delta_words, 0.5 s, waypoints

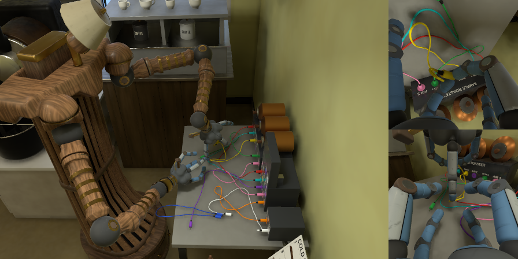R -32 1225 1202, 71 4 71, 48 71 -52, 69, tips 0 -44 179, 43 0 179, 0 45 179, -44 0 179. L 88 1188 1323, 39 84 38, -70 0 71, 5, tips 0 12 161, 121 0 175, -3 -13 162, -116 0 177. Base. Camera 1328, -3 64 77, 100 5 0

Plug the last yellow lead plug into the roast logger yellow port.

R right 56 up 22 away 49 tipaway 5 ccw 3 tipright 5 close 16t500510500i491500500m500492500r510500500 L right 0 close 5t500478478i500500500m503534464 B500500500
